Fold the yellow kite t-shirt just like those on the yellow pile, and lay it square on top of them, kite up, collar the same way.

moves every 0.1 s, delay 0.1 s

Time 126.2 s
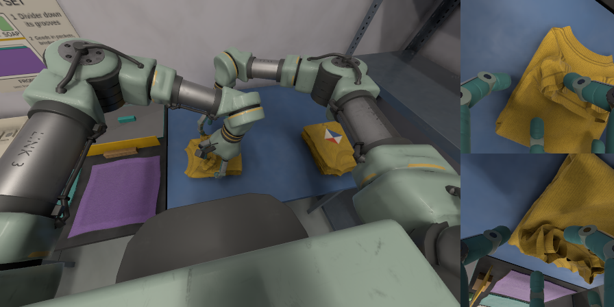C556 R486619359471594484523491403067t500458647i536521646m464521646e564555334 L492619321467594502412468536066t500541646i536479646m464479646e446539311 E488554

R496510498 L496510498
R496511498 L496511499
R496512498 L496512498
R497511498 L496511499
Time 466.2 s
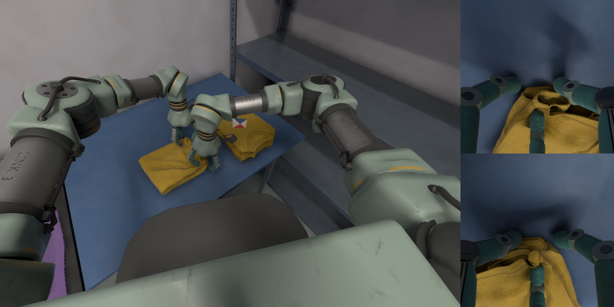C555 R473634330486599497475493404039t500473646i523513646m476514646e551565332 L449634359494599488599507508038t500527646i523487646m476486646e417554308 E488554

R497502498t500521489i475486484m526485483 L498501495498499501500t500480490i477513485m523513485
R497501498499500502500t500512495i485492491m516492491 L498501495498500501500t500489496i486507493m515507492
R497501498500500503500t500511495i484492491m517492490 L498503495498500501500
R497502498500500503500t500512495m517492490 L498504495498500501500t500489495
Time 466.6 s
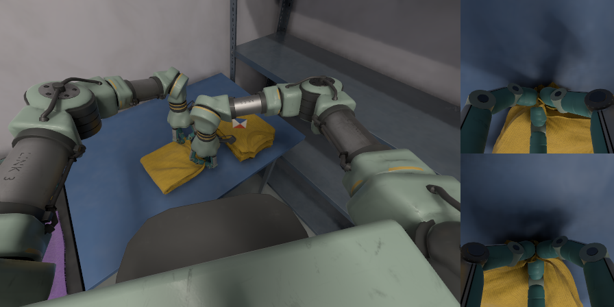C555 R472635330485599496474492404004t500489640i509503638m492503639e550566331 L449635357493599485599508509003t500512640i508497638m491497639e418555308 E488554

R497502498499500503500t500514493i481492489m519491488 L498505495497500501500t500487494i484508491m517508491
R497501498499500503500t500514494i482492490m518491490 L498504495497500502500t500488495i486507493m515507493
R496501498499500503500t500515493i481492489m519491489 L498503494496500502500t500486493i483508490m518509490
R496502498499500503500i482492489 L498503494496500502500t500486493i483508490
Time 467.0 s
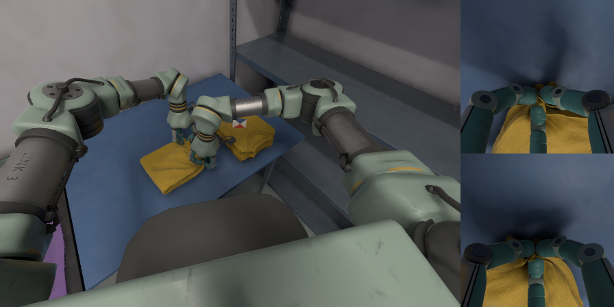C555 R471635330482598495474491404004t500489643i509502641m492503641e551567331 L448635357492598483599509508003t500511643i508497641m492497641e419555309 E488554

R496502498499500503500t500518490i478490485m522489485 L498503494496500502500t500483490i480511486m521511485
R497502498499500504500t500518489i477489483m523488483 L498503495496500502500t500482489i478512484m523512483
R497502497499500504500 L498503495496501502500t500482489
R497502497499500504500t500518489i476488483 L498502495496501502500
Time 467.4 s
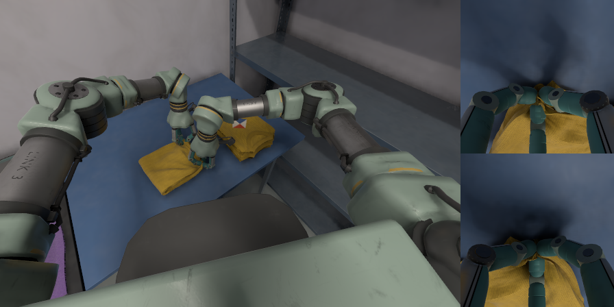C555 R470635330479598495475489404003t500490643i509503642m492504642e552569331 L447635356491597480599511508003t500511643i508496642m492496642e421555309 E488554

R497501498499500503500m524487482 L498502495496500502500i478512483
R498502498499500502500
hold
Ri476488482
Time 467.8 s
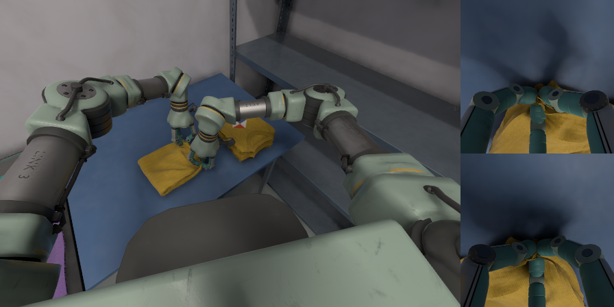C555 R469635329474596494475487404003t500490643i509503642m492504642e553570331 L447635355489596475599514507003t500511643i507496642m492496642e423555310 E488554

L499503497
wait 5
R499500498 L499500497500501500500
R498498498500499499500 L498498497501501500500
R498495498 L498495497
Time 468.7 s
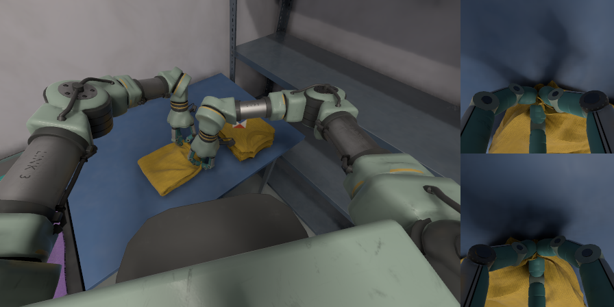C555 R469635329474596493475487404003t500490643i509503642m492504642e554571331 L447635355488596475599514507003t500511643i507496642m492496642e423555310 E488554

R498492498500499498500t500519488 L498492497502501500500
R499489498500499498500 L498489497502501499500t500481488
R499487497500499498500 L499486497502501499500
R499486497500499498500 L499485496502501499500
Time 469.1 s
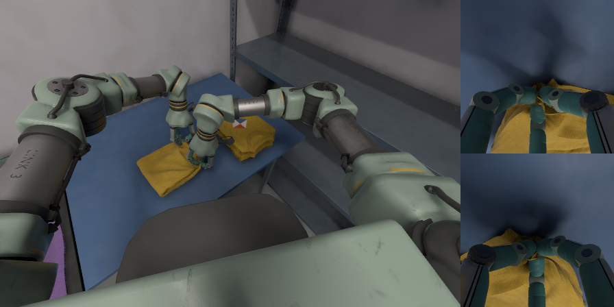C555 R469633329476597493476487404003t500490643i509502642m492504642e553569331 L447633354488597477599513506003t500511643i507497642m492496642e421554309 E488554

R498485497501499498500 L498486496502501499500
R497485497501499498500 L497486496503501499500
R497486496500498497500 L497486496
R496486496 L497486496502501499500
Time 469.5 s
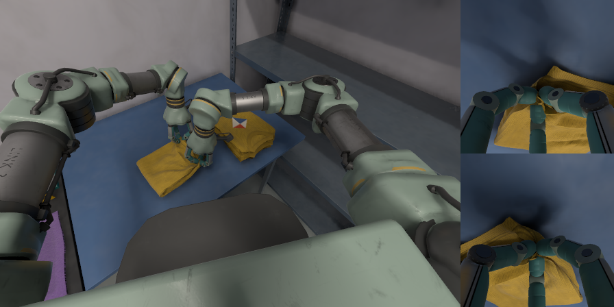C555 R468629328478597493477488403003t500490643i509502642m492504642e551565331 L446629354489597479599512505003t500511643i507497642m492496642e417550308 E488554

R496487496500499498500 L497487495502501499500
R497487496500499498500 L497487496502501499500
R497488497501499498500 L497488496502501500500
R497490496 L497489496502501500500
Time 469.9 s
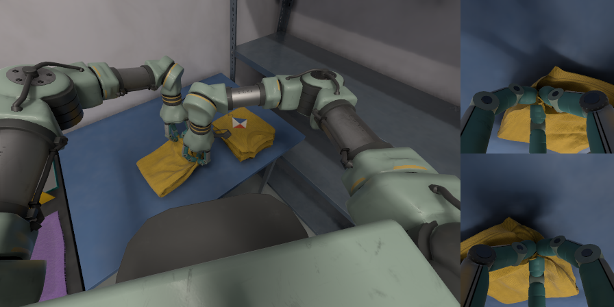C555 R467625327480598493478488403003t500490643i509502642m492504642e549562332 L445625353490598481599511505003t500511643i507497642m492496642e414547307 E488554

R498492497500499498500 L498491496
R499494497
L499496498
R500498499500500500500
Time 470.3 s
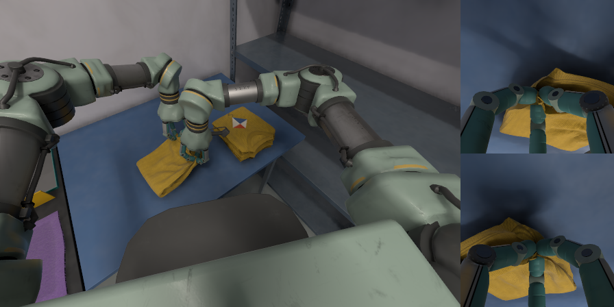C555 R466623327482598493479489403003t500490643i509502642m492504642e547560332 L444623352490598483599511504003t500511643i507496642m492496642e411545306 E488554

hold
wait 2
R499495498501500500500 L499496497501501499500
R498492496502500499500 L498493496
R496489495502499498500 L496490495502501498500
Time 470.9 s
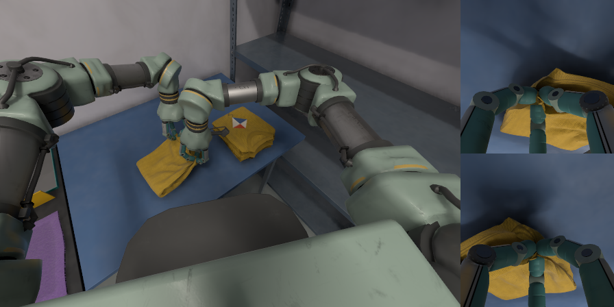C555 R466623327482598493479489403003t500490643i509502642m492504642e546559332 L444622352490598483599511504003t500511643i507497642m492496642e411545306 E488554

R495488494502499498500 L495488495502501497500
R494487494503499498500 L494487494502501497500
R494486494503499498500 L494485495502501496500
R494485494503498497500 L494484494502501496500
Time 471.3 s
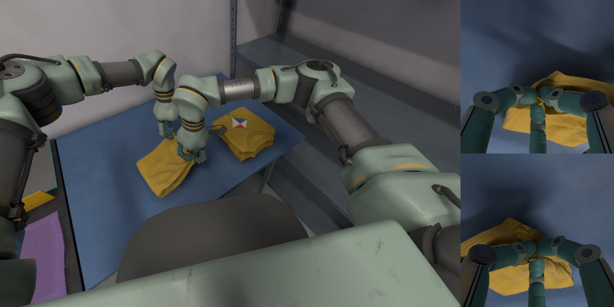C555 R465619325484599495479492403003t500490643i509502642m492504642e544556332 L443619351492599485600508503003t500511643i507497642m492496642e407543304 E488554

R494484494503498497500 L494483494503501496500
R493482494503498497500 L493483493503501496500
R493482493504498497500 L493482493503501496500
R493481493504498497500 L492481493503501496500
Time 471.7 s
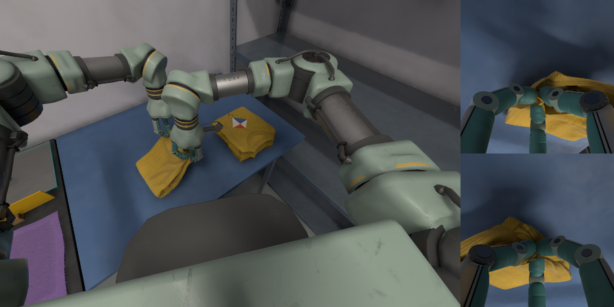C555 R463615324487599498481495402003t500490643i509502642m492504642e540551332 L441615350496599488600504502003t500511643i507497642m492496642e401540301 E488554

R493481493504498496500 L493481493503502496500
R493480493504498496500 L492480493503502496500
R493479493503497496500 L492479493503502496500
R493478493504497496500 L492478494504502496500
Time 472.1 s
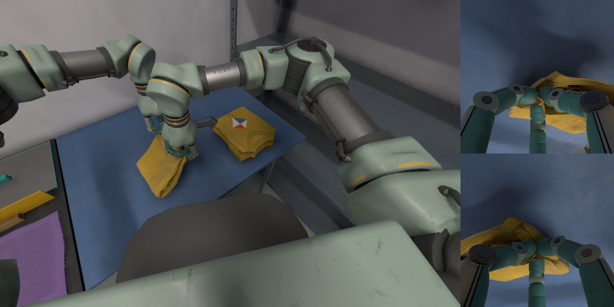C555 R460609322491600502483501401003t500490643i509502642m492504642e534545332 L438609348501600492600499500003t500511643i507497642m492496642e395537297 E488554

R493478494504497496500 L493478493504501496500
R493477494504496495500 L493478493504501495500
R494477495504496495500 L493477493504501495500
R495476495504495495500 L493476494504501495500
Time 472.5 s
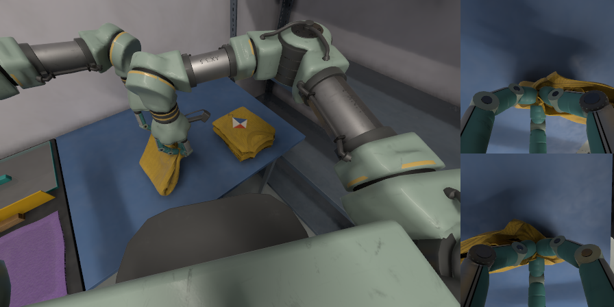C555 R458602321496600506487506401003t500490643i509502642m492504642e529538330 L436603346506600496600494498003t500511643i507497642m492496642e390534293 E488554

R495476496504495495500 L493476494504501496500
R496476496504495495500 L493476495504500496500
R496477497504495495500 L494476495504500496500
R497477498504494496500 L495476496504500496500
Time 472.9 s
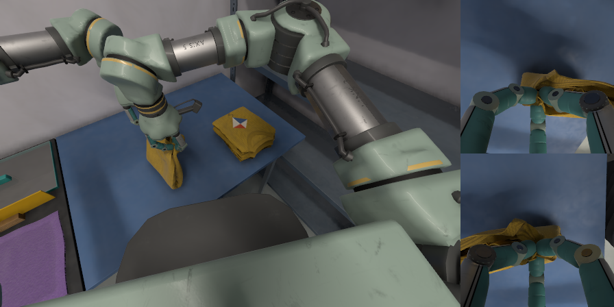C555 R456595320501599510492511401003t500490643i509502642m492504642e524530327 L433595345511599500599489497003t500511643i507497642m492496642e384531288 E488554

R498476499504494496500 L495476496504500496500
R499476499504494496500 L496476497504499497500
R500477500503494496500 L497477497504499497500
R501478501503494496500 L497478498504498497500
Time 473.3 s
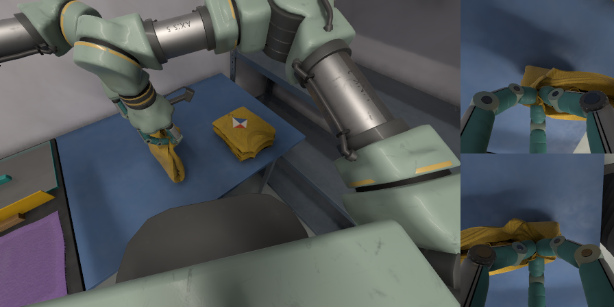C555 R455588320505599515499515401003t500490643i509502642m492504642e521523324 L431588344515599505599485497003t500511643i507497642m492496642e381529284 E488554

R501478502503493497500 L498478498504498497500
R502478503503493497500 L498478499503497497500
R502478503503493497500 L498479499503497498500
R503480504503493497500 L499479499503497498500
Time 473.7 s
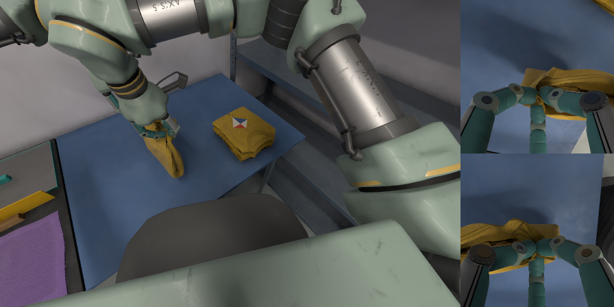C555 R455581321508598519507518402003t500490643i508502642m492504642e519517321 L430581344518598509598482498003t500511643i507497642m492496642e378527281 E488554

R504480504503492497500 L499480499503497498500
R504481504502492498500 L499481499503496498500
R504482504502492498500 L499482499503496498500
R504483504502493498500 L500482499503496499500
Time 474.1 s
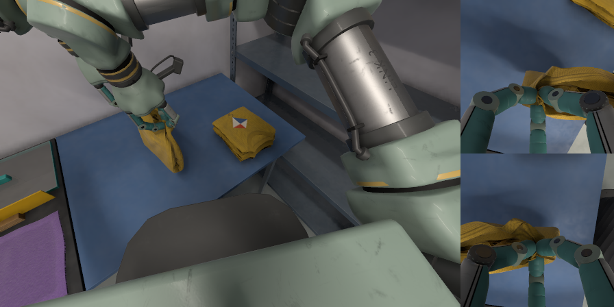C555 R456576322509597522515521403003t500490643i508502642m492503642e519511319 L430576344520597513598480501003t500511643i507497642m492496642e377525279 E488554

R504484505502493498500 L500483499502496499500
R504485505502493498500 L500484499502496499500
R504485504502493499500 L500486499502496499500
R504487504501494499500 L500487499
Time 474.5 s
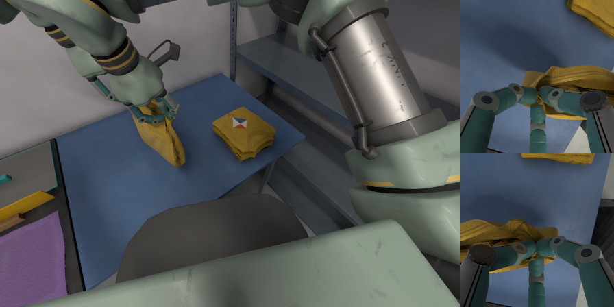C555 R456570324509596525524522406003t500490643i508502642m492503642e521507317 L429570344521596517597478505003t500511643i507497642m492496642e376523277 E488554

R504488503501495499500 L501488499502497500500
L501491499
hold
R502497500500499500500
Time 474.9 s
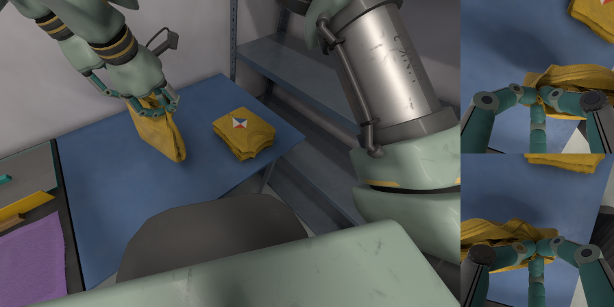C555 R457567326509596527530523407002t500490643i508502642m492503642e522505316 L429567344521596519597477508003t500511643i507497642m492496642e376522276 E488554

hold
hold
R501499499
hold
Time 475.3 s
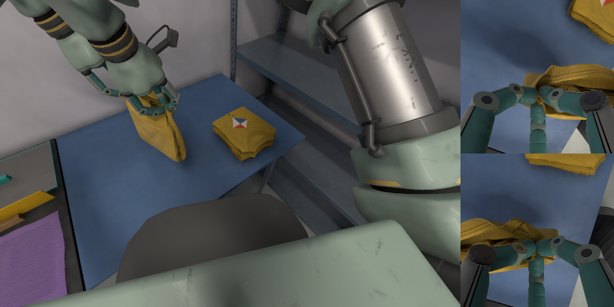C555 R457566326509596527531523408002t500490643i508502642m492503642e522504316 L429567344521596520597477508003t500511643i507497642m492496642e376521276 E488554

hold
L503498499
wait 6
B500500499
B500500489
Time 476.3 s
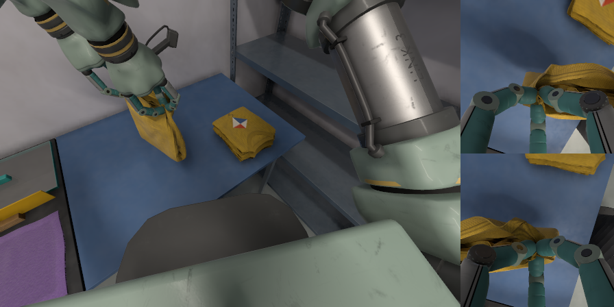C555 R457566326509596527531523408002t500490643i508502642m492503642e522504316 L429566344521596519597477508003t500511643i507497642m492496642e376521276 E488554

B500500472
B500500454
B500500444
B500500441
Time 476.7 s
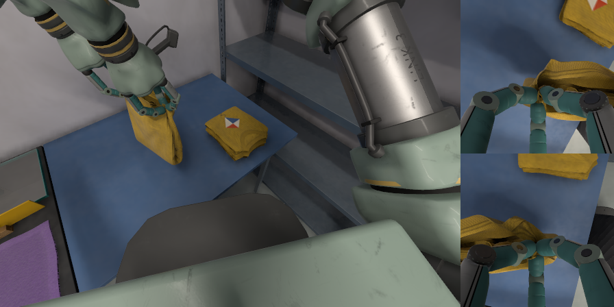C555 R460566327510596527529523407003t500490644i508502642m492503642e525505316 L432567346522596519597477506003t500511643i507497642m492496642e378521279 E488554

B500500448
B500500462
B500500481
hold
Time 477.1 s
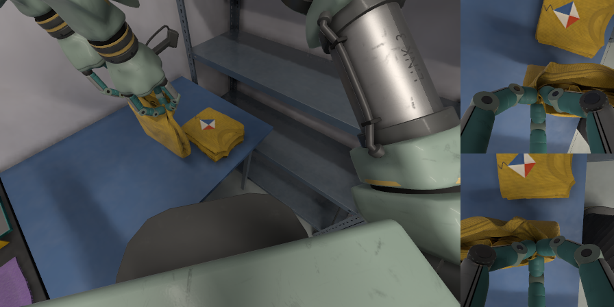C554 R464562330509596526529523407003t500490644i508502642m492503642e528500318 L436562349521596519597477506003t500511643i507497642m492497642e381516282 E488554

hold
hold
hold
hold
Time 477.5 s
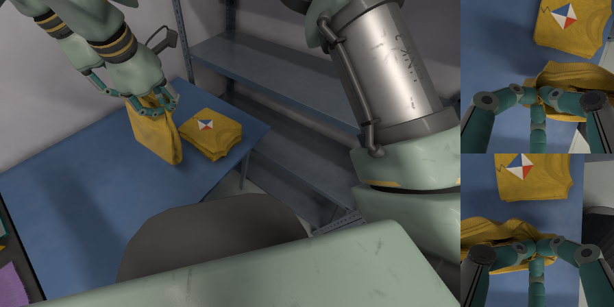C554 R463562330509596527530523407003t500490644i508502642m492504642e527500319 L435562348521596519597477507003t500511643i507497642m492497642e381517281 E488554

hold
hold
hold
hold
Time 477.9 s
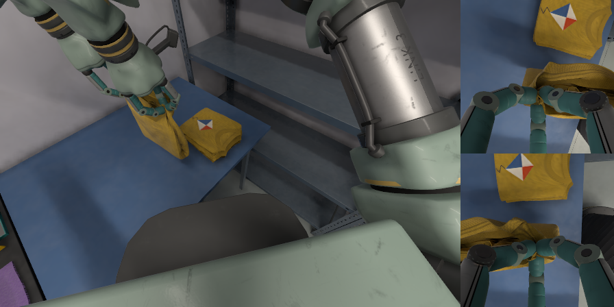C554 R463562330509596527530523407003t500490644i508502642m492504642e527500319 L435562348521596519597477507003t500511643i507497642m492497642e381516281 E488554

hold
hold
hold
hold
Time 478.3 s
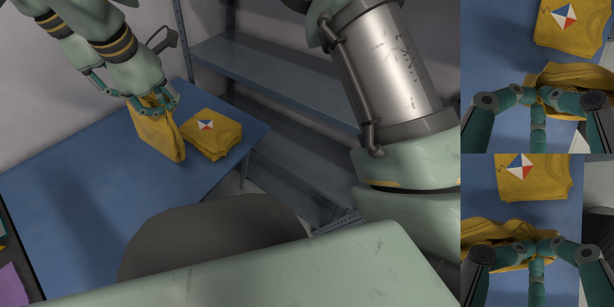C554 R463562330509596527530523407003t500490644i508502642m492504642e527500319 L435562348521596519597477507003t500511643i507497642m492497642e381517281 E488554

hold
hold
hold
hold
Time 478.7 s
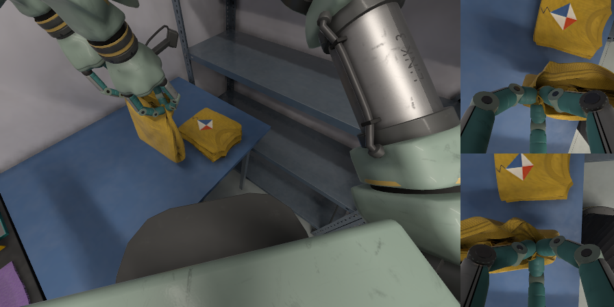C554 R463562330509596527530523407003t500490644i508502642m492504642e527500319 L435562348521596519597477507003t500511643i507497642m492497642e381517281 E488554

R503499501500499500500 L502498500500499500500
R503498503500498500500 L502498501500498500500
R504498505500496500500 L502498501500496500500
R505498506500495500500 L502498502500495500500
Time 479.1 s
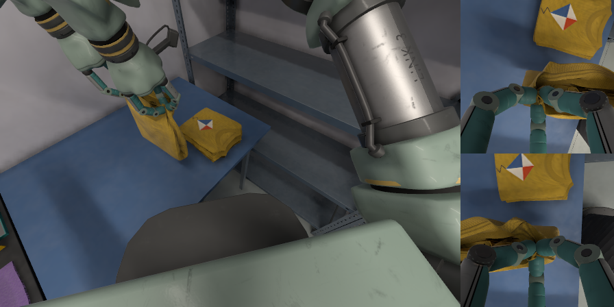C554 R463562330509596527531523408003t500490644i508502642m492504642e528500319 L435562348521596519597477508003t500511643i507497642m492497642e381516281 E488554

R505498508500494500500 L502498502500494500500
R505498509500494500500 L502498502500494500500
R506498510500493500500 L502497503500493500500
R506498511500493500500 L502497503500493500500
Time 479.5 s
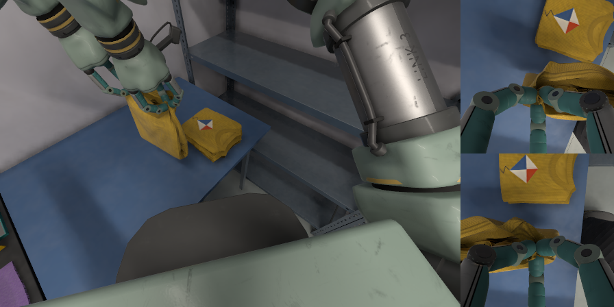C554 R464561332508596527535523409003t500490644i508502642m492503642e530500320 L435561349520596520596477513003t500511643i507497642m492497642e382516281 E488554

R507497512501492500500 L502497504500492501500
R507497513501492500500 L502497504500491501500
R507497514501491500500 L502497504500491500500
R507497514500490500500 L503497504500490500500
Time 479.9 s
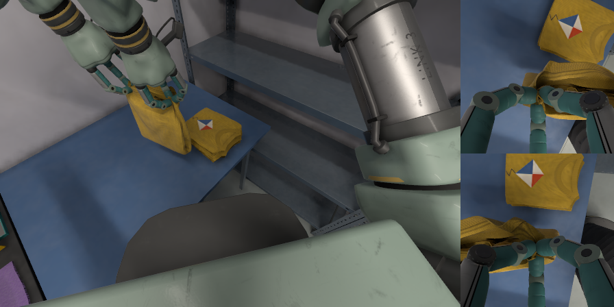C554 R466561337505596528544523413002t500490644i508502642m492503642e533500321 L435561351518596522595477522003t500511643i507497642m492496642e383516282 E488554

R507498515500490500500 L503497504500490500500
R507498516500489500500 L503498505500489500500
R507498517500489500500 L503497505500489500500
R507497518500489500500 L504497505501489500500
